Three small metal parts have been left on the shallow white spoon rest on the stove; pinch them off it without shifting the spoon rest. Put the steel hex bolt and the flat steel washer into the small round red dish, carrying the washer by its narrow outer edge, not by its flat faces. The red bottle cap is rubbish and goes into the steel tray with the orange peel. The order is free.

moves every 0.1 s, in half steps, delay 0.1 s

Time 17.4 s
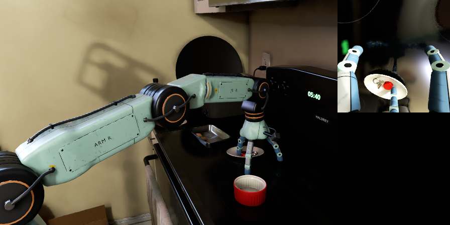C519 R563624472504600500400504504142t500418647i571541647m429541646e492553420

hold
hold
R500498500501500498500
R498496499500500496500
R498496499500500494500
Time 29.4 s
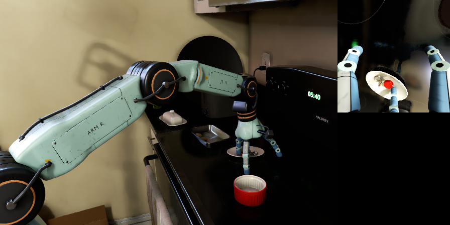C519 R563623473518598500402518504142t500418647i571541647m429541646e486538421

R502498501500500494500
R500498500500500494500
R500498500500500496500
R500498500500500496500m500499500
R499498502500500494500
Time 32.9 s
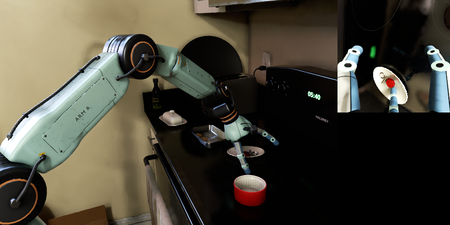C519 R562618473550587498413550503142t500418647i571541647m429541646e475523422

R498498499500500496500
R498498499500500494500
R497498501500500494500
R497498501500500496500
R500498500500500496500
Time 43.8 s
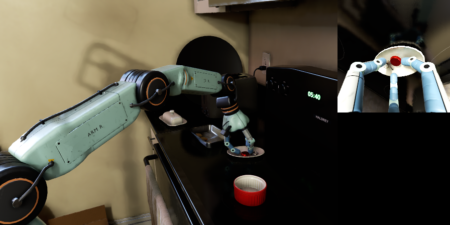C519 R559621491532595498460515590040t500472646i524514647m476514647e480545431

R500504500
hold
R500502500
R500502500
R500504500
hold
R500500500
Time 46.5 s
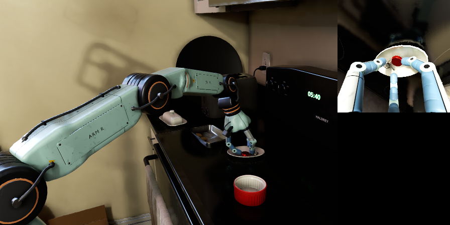C519 R560622491532595498460515590040t500472646i524514647m476514647e481548431

R501496498
R501494498
R502496501
R502496501
hold
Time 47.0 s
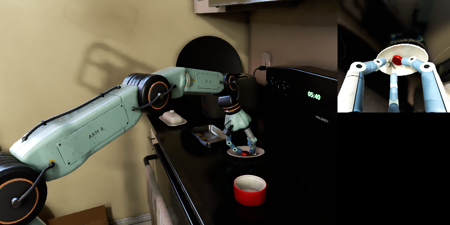C519 R561621491532595498460515590040t500472646i524514647m476514647e481548431

R503494499
hold
R502496501
R502496501
hold
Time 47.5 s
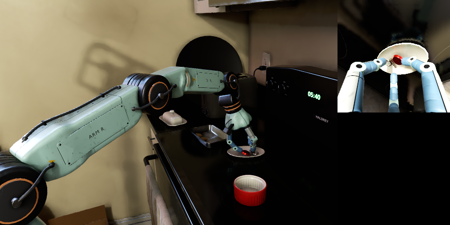C519 R561620491532595498460515590040t500472646i524514647m476514647e481548430

hold
hold
R502500501
R502498501
R503496499
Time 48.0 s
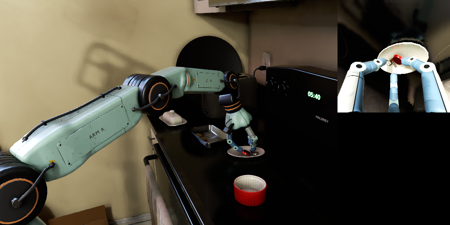C519 R561619491532595498460515590040t500472646i524514647m476514647e481549430

hold
R503496499
R503496499i500499499
R503496499
R502496501
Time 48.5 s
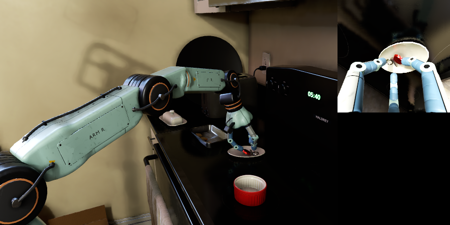C519 R562618491532595498460515590040t500472646i525514646m476514647e482549430

R504496501i499500500
hold
R503498499
hold
hold
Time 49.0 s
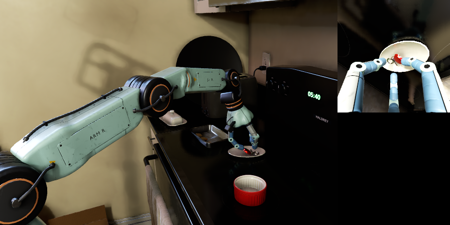C519 R563618491532595498460515590040t500472646i524514646m476514647e482549430

hold
R502498501
hold
R503498499
R503496499i500500501
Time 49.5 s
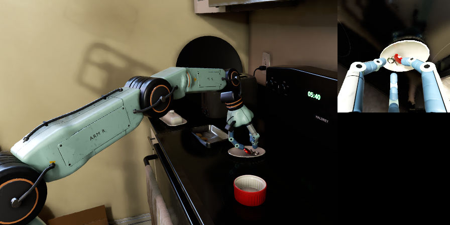C519 R563617491532595498460515590040t500472646i524514646m476514647e482550430

R502496501499500497500
R500496500
R500496500501500498500
R503496499501500498500i500500499
R503496499
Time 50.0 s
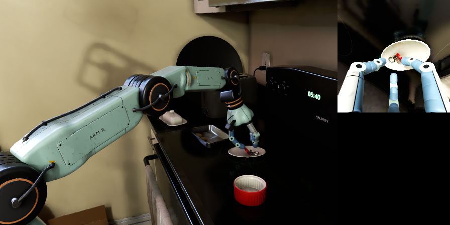C519 R563616491534594498460516590040t500472646i524514647m476514647e482549430

R502496501501500498500
R502496501
R502498501499500497500
R503500499
R502498501
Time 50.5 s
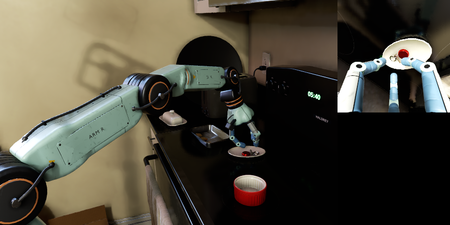C519 R564615491535594498460517590040t500472646i524514646m476514647e481548430

hold
hold
hold
R498500499504512500500
R498500499511528500500
R496498500517544500500
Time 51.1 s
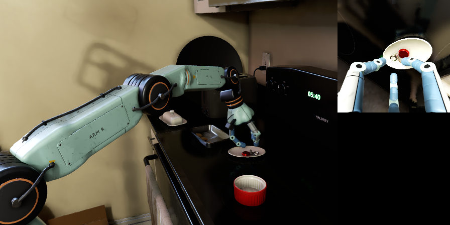C519 R564615491535594498463516592040t500472646i524514646m476514647e481548430

R493500502520554499500
R493500502522560500500
R493500502523560500500
R494500500523560500500
R492500499522560500500
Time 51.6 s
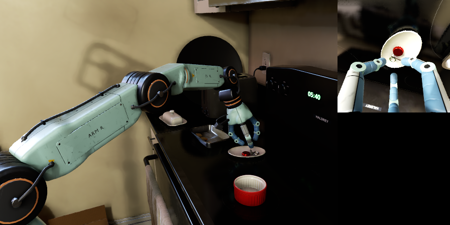C519 R562615491534594498512498599040t500472646i524514646m476514647e481546430

R493502502521560501500
R493502502521560501500
R494504500522560500500
R494502500522560500500
R494504500521562501500
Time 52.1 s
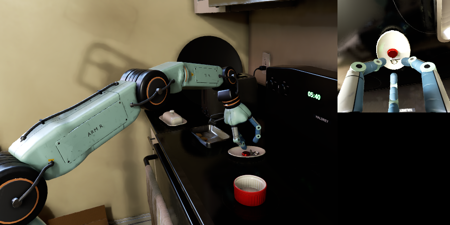C519 R561615491533594498562479575040t500472646i524514646m476514647e480544430

R495504502521562501500
R495504502520560499500
R494504500520560499500
R496504500519554501500
R496504500517548500500
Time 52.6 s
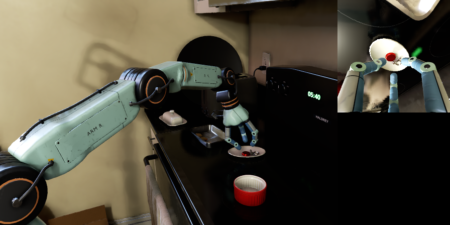C519 R559616491532595498593469519040t500472646i524514646m476514647e480544430

R497504501513538500500
R497500501508526501500
hold
R501500498500504500500
hold
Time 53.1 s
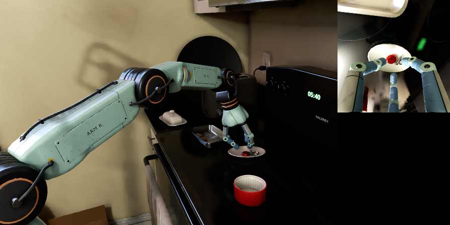C519 R558617491531595498595469492040t500472646i524514646m476514647e480544430

R500502500500500500500
hold
hold
R499508502
R499516504
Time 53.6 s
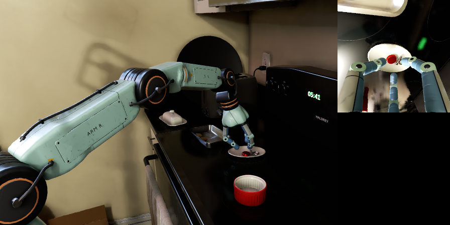C519 R558617491531595498595469492040t500472646i524514646m476514647e480544430

R499520504
R499518504
R497512501
R497506501
R497502501
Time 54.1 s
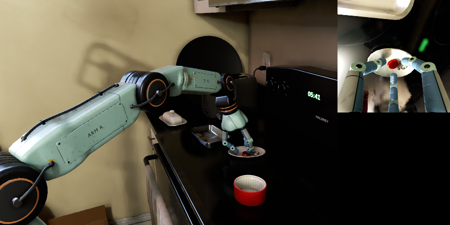C519 R558622492531595498595469492040t500472646i524514646m476514647e480546431

hold
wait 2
R498500499
R496500500
R493500502
R493500502
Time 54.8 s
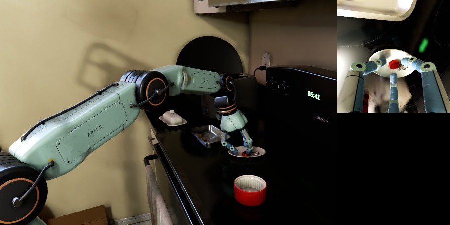C519 R557622492531595498595469492040t500472646i524514646m476514647e479545431

R496500500
R496502500
hold
Rt500498501
hold
